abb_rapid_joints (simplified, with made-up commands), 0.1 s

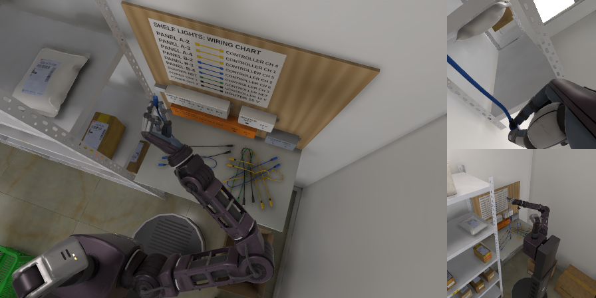R joints 124 62 -87 118 -24 -5 50, 466 -79 1482, 88 30 37, -39 90 21, 1, tips 11 30 105, 13 49 106, 6 37 55, -8 35 49, -18 34 44. Torso joints 699. Base. Camera 250 -314 1977, 31 10 -94, 31 -95 1
MoveAbsJ [123.8,61.8,-87.0,117.8,-24.1,-5.0,50.3], v10, fine, tool0;
g_MoveTo 1.1;
Set_thumb [11.0,29.6,104.7];
Set_index [13.1,49.1,105.9];
Set_middle [5.6,37.4,54.8];
Set_ring [-8.5,35.0,49.0];
Set_little [-17.8,34.2,44.1];
Set_torso [698.9];
Set_base [0.0,0.0,0.0];

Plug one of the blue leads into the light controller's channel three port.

g_MoveTo 0.0;
Set_thumb [12.4,38.0,102.3];
Set_index [13.9,40.8,102.9];
Set_middle [5.6,37.4,54.9];
Set_ring [-8.6,35.0,49.1];
Set_little [-17.4,34.2,44.0];
Set_base [0.2,0.2,0.0];
